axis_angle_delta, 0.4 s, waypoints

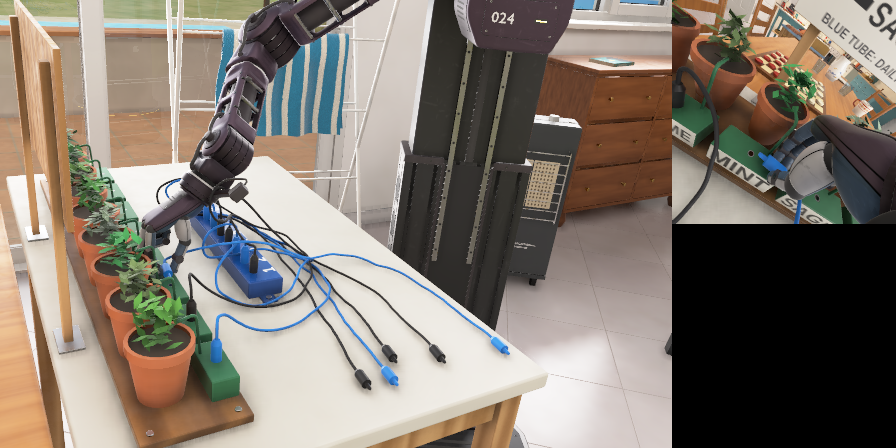R 331 -526 55, 14 1 -99, 47 -88 6, 8, tips 14 28 104, 19 49 104, 5 48 103, -8 33 50, -17 33 45. Base. Camera 1209 -298 536, -92 3 -40, -1 100 9

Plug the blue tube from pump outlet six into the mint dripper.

position: -0.9 1.0 3.0; rotation: -0.97 -0.26 0.03 0.1; gripper: 0.0; thumb: -0.3 0.5 -0.1; index: 0.1 0.0 0.0; middle: 0.0 0.0 0.0; ring: 0.0 0.1 -0.2; little: 0.0 0.1 -0.2
base: 0.0 0.0 0.0
